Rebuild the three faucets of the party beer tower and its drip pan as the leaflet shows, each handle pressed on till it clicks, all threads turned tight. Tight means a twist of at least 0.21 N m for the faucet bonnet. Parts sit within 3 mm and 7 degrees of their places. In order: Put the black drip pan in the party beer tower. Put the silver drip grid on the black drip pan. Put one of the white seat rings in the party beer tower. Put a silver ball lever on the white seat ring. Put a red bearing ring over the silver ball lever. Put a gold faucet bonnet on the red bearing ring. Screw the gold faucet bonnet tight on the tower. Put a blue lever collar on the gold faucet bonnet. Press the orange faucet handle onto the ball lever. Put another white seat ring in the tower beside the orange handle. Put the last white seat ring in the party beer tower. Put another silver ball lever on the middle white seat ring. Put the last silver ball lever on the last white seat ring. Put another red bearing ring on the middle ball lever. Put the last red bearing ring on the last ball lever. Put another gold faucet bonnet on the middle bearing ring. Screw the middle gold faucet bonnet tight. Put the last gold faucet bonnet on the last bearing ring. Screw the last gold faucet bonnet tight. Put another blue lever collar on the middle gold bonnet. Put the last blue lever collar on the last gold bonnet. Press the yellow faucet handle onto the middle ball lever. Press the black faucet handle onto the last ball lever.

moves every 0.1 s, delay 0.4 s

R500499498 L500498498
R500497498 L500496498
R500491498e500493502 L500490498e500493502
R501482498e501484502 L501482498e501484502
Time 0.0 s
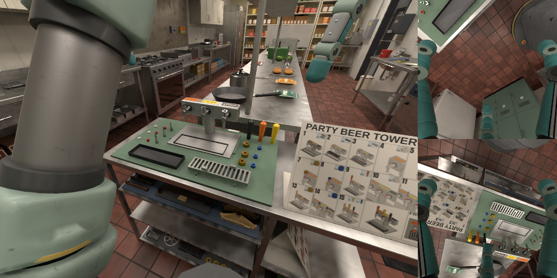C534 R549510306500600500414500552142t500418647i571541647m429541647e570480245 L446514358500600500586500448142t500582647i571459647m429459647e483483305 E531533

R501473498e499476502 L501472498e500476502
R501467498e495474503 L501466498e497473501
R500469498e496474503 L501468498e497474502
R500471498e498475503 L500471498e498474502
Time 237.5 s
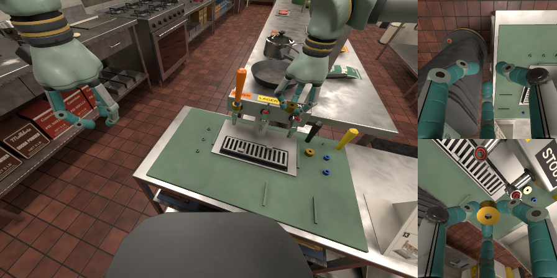C549 R563577353500600500600500502027t500479646i520511646m481511646e611514298 L447561318500600500483500598028t500522647i519489646m481489646e385521290 E500548

R499512503
hold
R501500498
hold
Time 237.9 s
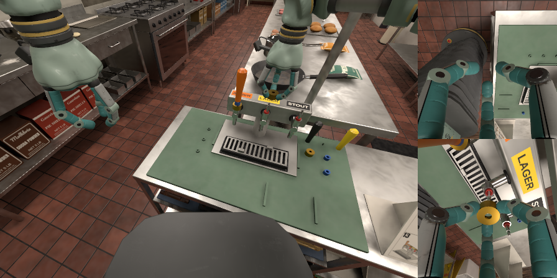C549 R554577366500600499598500521027t500479646i520512646m481511646e595514308 L447561318500600500483500598028t500522647i519489646m481489646e386521290 E500548

hold
hold
hold
R502499498
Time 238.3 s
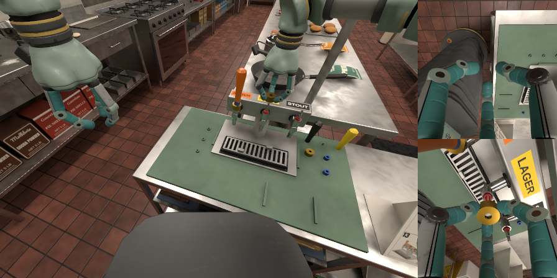C549 R554580367500600500598500521027t500480646i520512646m481511646e595516309 L447561318500600500483500598028t500522647i519489646m481489646e385521290 E500548

hold
hold
R501499498
hold
Ri488495495m514494494
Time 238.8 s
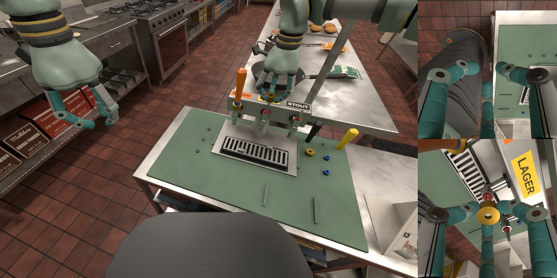C549 R554580367500600500598500521027t500480646i520512646m481511646e595516309 L447561318500600500483500598028t500522647i519489646m481489646e386521290 E500548

hold
R500500498
R500503498
R500507498
R500512498
R500515498
R500517498t500506498i492497497m510496496
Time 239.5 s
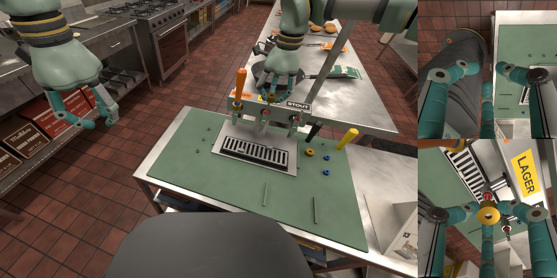C549 R554580366500600500598500521027t500480646i520512646m481511646e596516309 L447561318500600500483500598028t500522647i519489646m481489646e386521290 E500548

R500516498
R500517498
R500516499
R500514499
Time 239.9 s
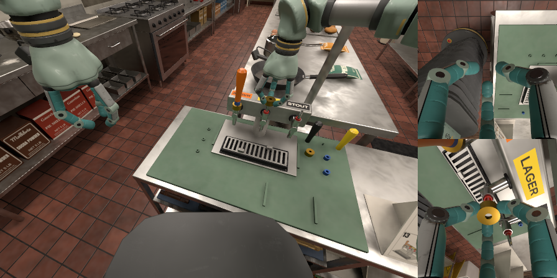C549 R554584366500600500598500521027t500480646i520512646m481511646e596518309 L447561318500600500483500598028t500522647i519489646m481489646e386521290 E500548

R500511499
R501508498
R501504498
hold
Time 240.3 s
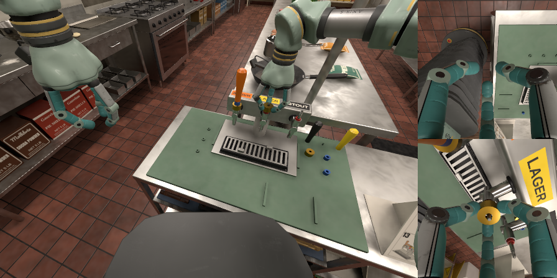C549 R554590366500600500598500521028t500480646i520513646m482511646e597522310 L447561318500600500483500598028t500522647i519489646m481489646e386521290 E500548

hold
R501500499500525500500
R501500499500549500500e497501502
R500500499500568500500
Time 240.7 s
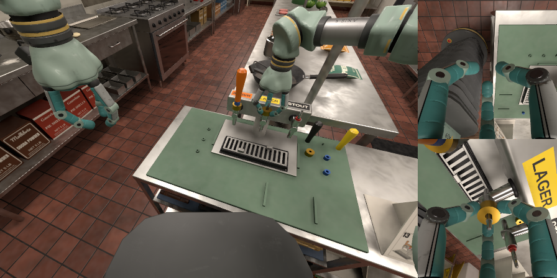C549 R554594366500600500598500521028t500480646i520513646m482511646e598524311 L447561318500600500483500598028t500522647i519489646m481489646e386521290 E500548

R501500499500573500500t501507497i489496496m511493495
R501500499500574500500t501509496i487495495m512492494
R501500498500575500500i486495495
R501500498500575500500
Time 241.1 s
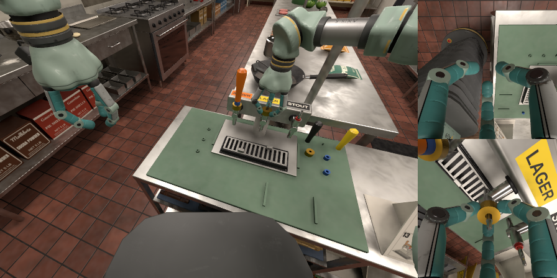C549 R554594366500600500600500498028t500480646i521512646m482512646e598524311 L447561318500600500483500598028t500522647i519489646m481489646e386521290 E500548

R501500498500575500500t501509496
R501500497500574500500t501510496
R500500497500574500500
R500500497500574500500
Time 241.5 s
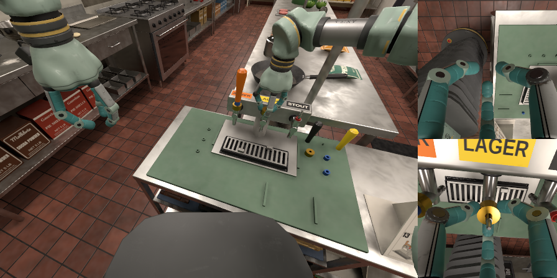C549 R554594366500600500563500422027t500480646i521512646m482511646e598524311 L447561318500600500483500598028t500522647i519489646m481489646e386521290 E500548

R500500497500575500500
R500500497500575500500e497503502
R500500497500575500500
R499500497499574500500
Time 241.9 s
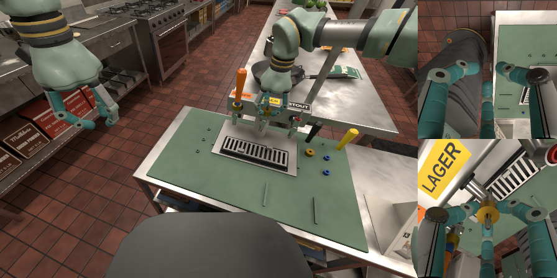C549 R554594366500600500480500402027t500479646i520512646m482510646e598525311 L447561318500600500483500598028t500522647i519489646m481489646e386521290 E500548

R499500497499574501500
R499500497500574501500i489496496
R499500497500575500500
R499500497500575500500
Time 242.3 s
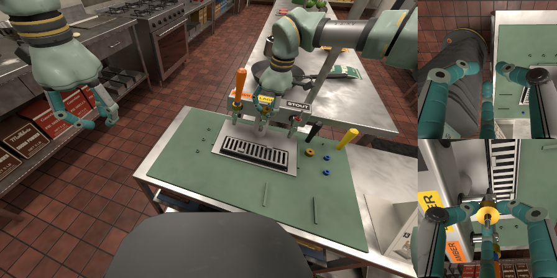C549 R554594366501600500412501453027t500479646i519512646m482510646e598526311 L447561318500600500483500598028t500522647i519489646m481489646e385521290 E500548

R498500497500571500500
R498500498500550501500
hold
hold
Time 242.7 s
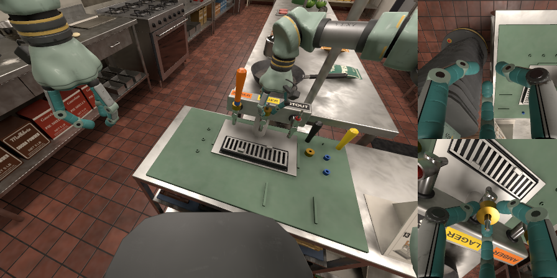C549 R554594366500600500408500538027t500479646i519512646m481510646e599527312 L447561318500600500483500598028t500522647i519489646m481489646e385521290 E500548

R498500498500501500500
hold
hold
R500499499500500500500t501510496i489494496m514494494
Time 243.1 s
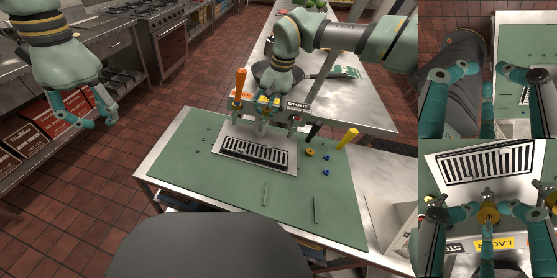C549 R554594366500600500450500587027t500480646i519512646m481511646e599529312 L447561318500600500483500598028t500522647i519489646m481489646e385521290 E500548

hold
hold
hold
R500499499500500500500
hold
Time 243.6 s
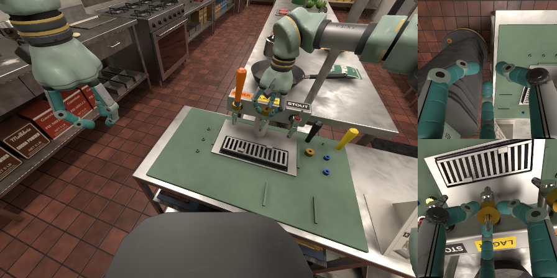C549 R554594366500600500452500588027t500480646i520512646m481511646e599529312 L447561318500600500483500598028t500522647i519489646m481489646e385521290 E500548

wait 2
Rt501509496i489494495m513494494
R498500499500501500500t500504498i494497498m506497497
R497500499500498500500t500499500i500500501m500500501
R497500498500480500500t500498500i501501500m499501500
R498500498500457500500t500498500i503502500m498502500
R499499498500440500500t500498500i503502500m498502500
R499498499500433500500m499501499
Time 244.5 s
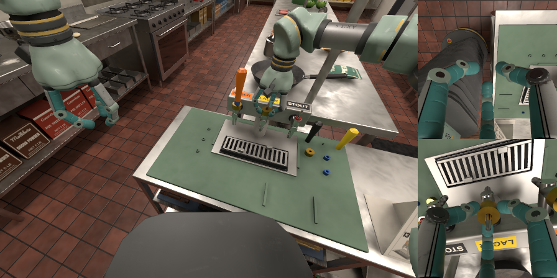C549 R554594366500600499452500588028t500479646i520512646m481511646e599529312 L447561318500600500483500598028t500522647i519489646m481489646e385521290 E500548

R500498499500432500500t500499500
R500498499500431500500
R501498499500431500500t500500499
R500498499500431500500
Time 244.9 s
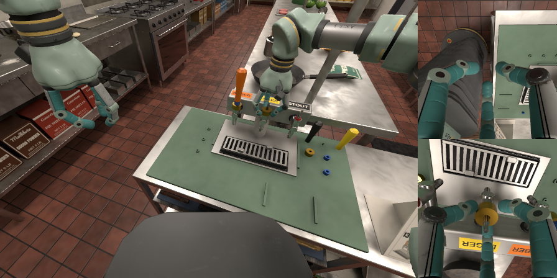C549 R554594366500600499417500555035t500476646i522514647m478513646e599528312 L447561318500600500483500598028t500522647i519489646m481489646e386521290 E500548

R500498499500431500500t500501499
R500499499500431500500
R501499498500432500500
R501499498500432500500
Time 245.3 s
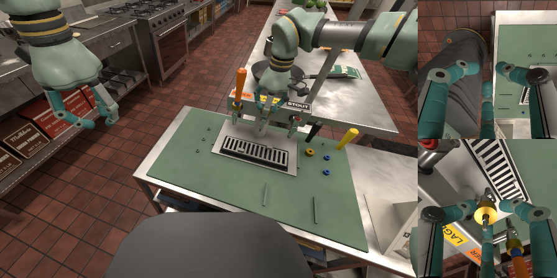C549 R554594366501600499403500477036t500475646i523514647m478513646e598527312 L447561318500600500483500598028t500522647i519489646m481489646e386521290 E500548

R501498499500432500500
R500498499500431500500t500501500
R500498499500431500500
R500499499500431500500t500499501
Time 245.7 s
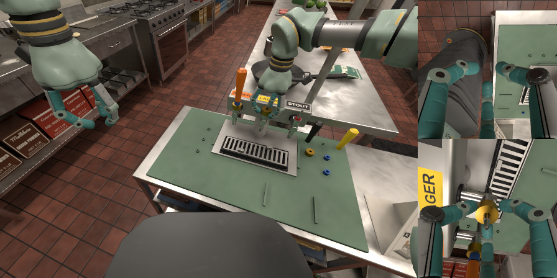C549 R554594366501600500450500414036t500475646i523514647m478513646e598526312 L447561318500600500483500598028t500522647i519489646m481489646e386521290 E500548

R501499499500431501500t500498501m499500501
R501499499500431501500i501499500
R501498498500432501500
R501498498500432500500t500499500
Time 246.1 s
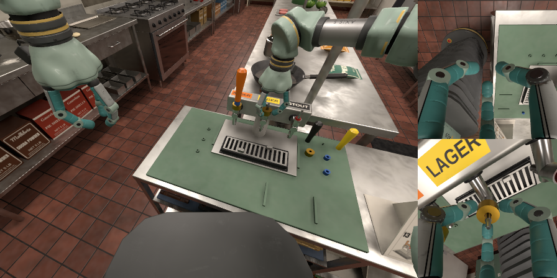C549 R554594366501600500528500404036t500476646i523514647m478513646e597525312 L447561318500600500483500598028t500522647i519489646m481489646e386521290 E500548

R500498498500432500500
R500499499500435500500
R500499499500454500500
R501499499501475500500
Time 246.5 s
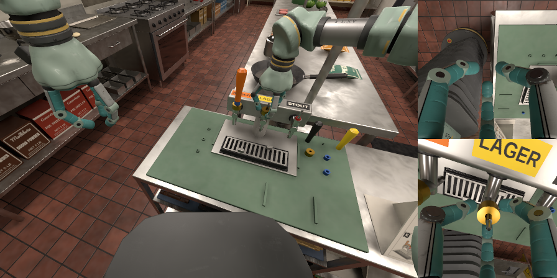C549 R554594366500600500589500455037t500474646i524513647m477513647e598524311 L447561318500600500483500598028t500522647i519489646m481489646e386521290 E500548

hold
hold
hold
R500498499500503500500t500504500i496498500m504498500
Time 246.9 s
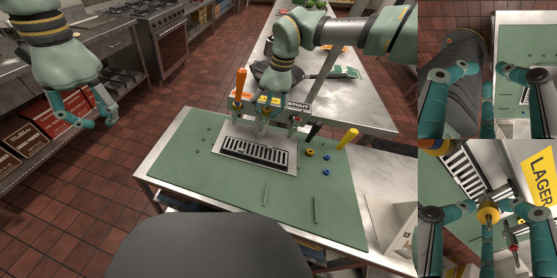C549 R554594366500600500598500521038t500473646i524513647m477513647e597524311 L447561318500600500483500598028t500522647i519489646m481489646e386521290 E500548

R500499499500508500500i495498500
R500499499500528500500t500505500m504498500
R500499499500550500500t500502499i495497498m504498498
R500499498500567500500t500505498i492495496m509495496
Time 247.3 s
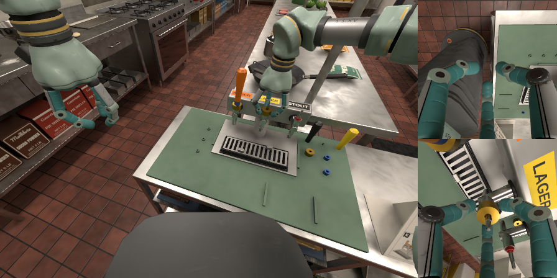C549 R554594366500600501597500525038t500473646i524513647m477513647e598524311 L447561318500600500483500598028t500522647i519489646m481489646e386521290 E500548

R500499498500573500500i491495496e497501502
R500499498500574500500t500506498i490496496m509493496
R500498498500574500500t500508497i487495495m510491495
R499498498500574500500i487496494
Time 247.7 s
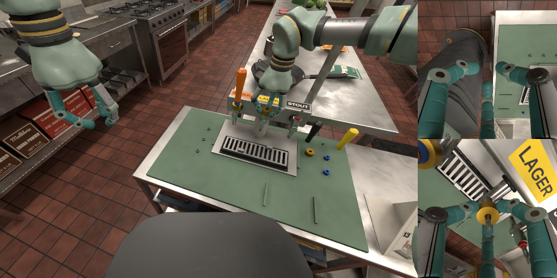C549 R554594367500600501599500487030t500478646i520511647m480513647e598524311 L447561318500600500483500598028t500522647i519489646m481489646e386521290 E500548

R499498498500575500500
R499498498500575500500i488496495
R499498499500575500500t500507497i488497495m509492495
R499498499501575500500
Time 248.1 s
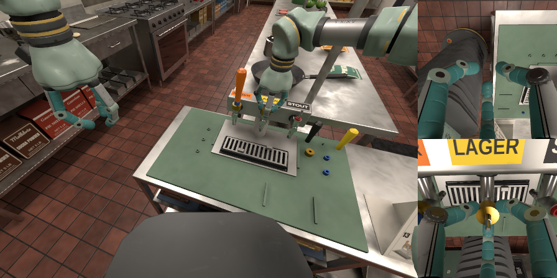C549 R554594366500600500554500416028t500478646i520510646m482512646e597524311 L447561318500600500483500598028t500522647i519489646m481489646e385521290 E500548

R499498499501575500500
R499498498501574500500
R499498499500574500500
R499498499500574500500e497503502
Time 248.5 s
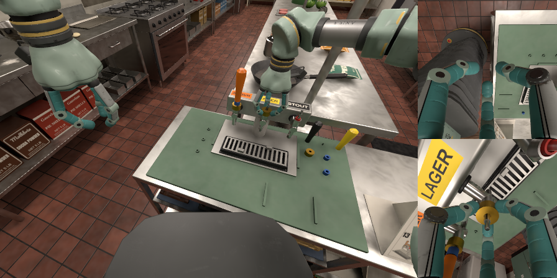C549 R554594366501600500469500405028t500478646i519510646m481512646e597525311 L447561318500600500483500598028t500522647i519489646m481489646e385521290 E500548

R499498499500575500500t500509496m509491495
R499498499500575500500
R500498499500575501500m510491495
R500498499500574501500
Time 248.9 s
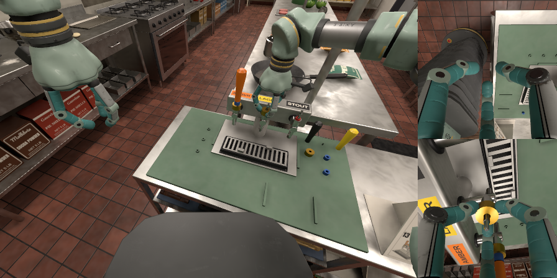C549 R554594366501600500407501463028t500478646i519510646m481511646e598527312 L447561318500600500483500598028t500522647i519489646m481489646e385521290 E500548

R500498499501570500500
R500498499500550500500i489496495
R500498499500527500500
hold
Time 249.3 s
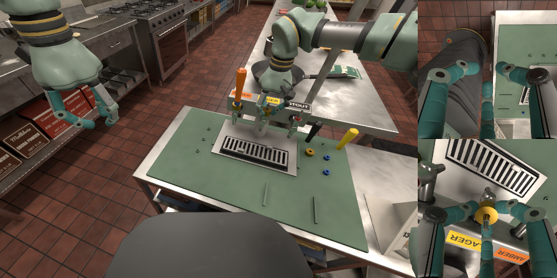C549 R554594366500600499413500549028t500478646i518510646m480510646e598528312 L447561318500600500483500598028t500522647i519489646m481489646e385521290 E500548

hold
hold
hold
hold
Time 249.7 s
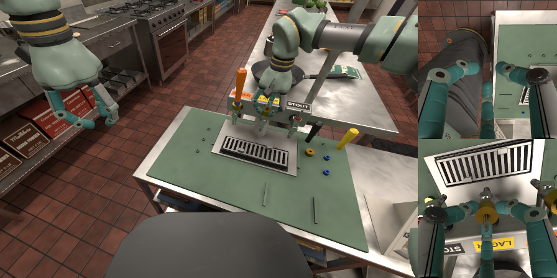C549 R554594366500600499451501587028t500478646i518510646m480510646e599529312 L447561318500600500483500598028t500522647i519489646m481489646e386521290 E500548

hold
hold
R500497499
Ri490495496m511492494
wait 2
R500497499500502500500t500505498i495498498m506496497
R500498499500500500500t500501500i500500499m500500501
R500498499500481500500t500499500i501501500m499501500
R500498498500458500500t500497500i502502500m497501500
R500498498501440500500
R500499498500433500500
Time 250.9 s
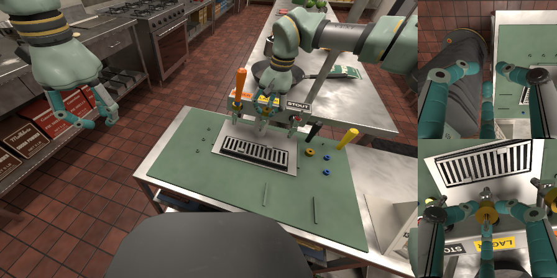C549 R554594366500600499452501588028t500477646i519510646m480511646e599529312 L447561318500600500483500598028t500522647i519489646m481489646e385521290 E500548

R501500498500432500500
R501500499500431500500i501501500m499501500
R501499499500431500500i502501500
R500498499500431500500t500499500m500501500
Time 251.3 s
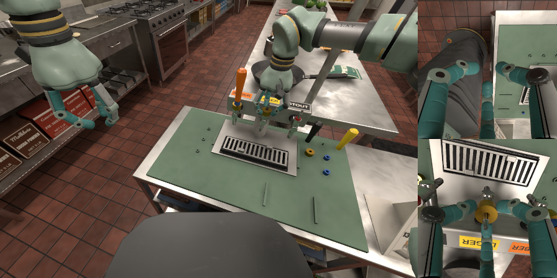C549 R554593367500600500417500556034t500474646i521512646m477512646e599528312 L447561318500600500483500598028t500522647i519489646m481489646e386521290 E500548

R500498498500432500500i502501500m500501500
R500499498500432500500
R501499498500431500500
R501499499500431500500
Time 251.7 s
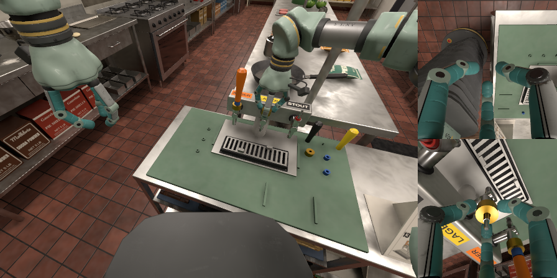C549 R554594367500600499403500478036t500474646i522512646m477512646e598527312 L447561318500600500483500598028t500522647i519489646m481489646e386521290 E500548

R501499499500431500500
R500499499500432500500
R500499498501432500500
R500498498501432500500
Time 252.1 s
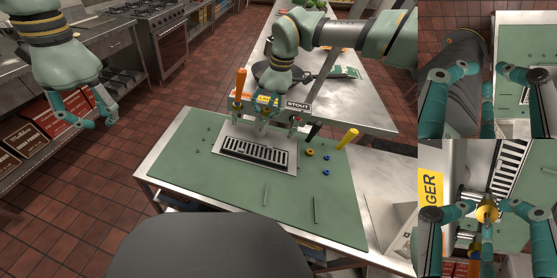C549 R554594366501600500449500414038t500473646i523513646m477513646e598526312 L447561318500600500483500598028t500522647i519489646m481489646e386521290 E500548

R501498498500431500500
R501498499500431500500
R500499499500431500500
R500499499500431500500
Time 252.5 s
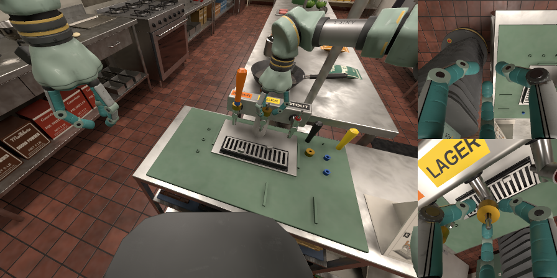C549 R554594366501600500527500404038t500473646i523513646m477513646e598525312 L447561318500600500483500598028t500522647i519489646m481489646e386521290 E500548

R500499498500431500500
R501499499500435500500
R501499499500454500500
R501499499
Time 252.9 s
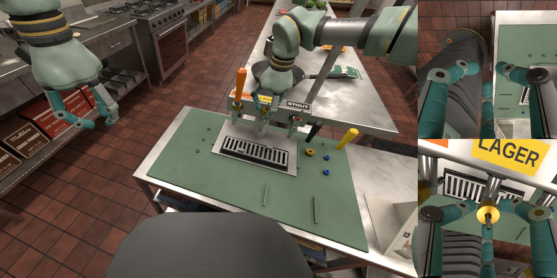C549 R554594367500600501589500454038t500473646i523513646m477513646e598524311 L447561318500600500483500598028t500522647i519489646m481489646e386521290 E500548

hold
hold
hold
hold
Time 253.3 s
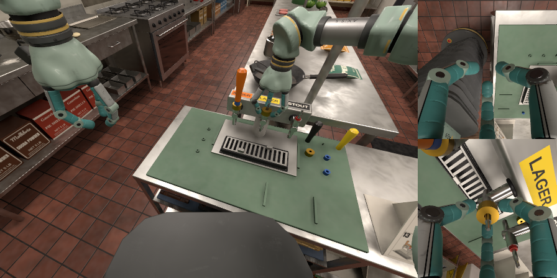C549 R554594367500600501598500521038t500473646i523513646m477513646e598524311 L447561318500600500483500598028t500522647i519489646m481489646e386521290 E500548

hold
R500499498
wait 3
R501499499500502500500t500503500i497499500m503498500
R501499499500507500500t500504500i496498500m504498500
R501499499500527500500m504498500
R500499498500549500500t500499500i499500500m501500500e496500502
R500499498500566500500t500502499i496498498m505497498
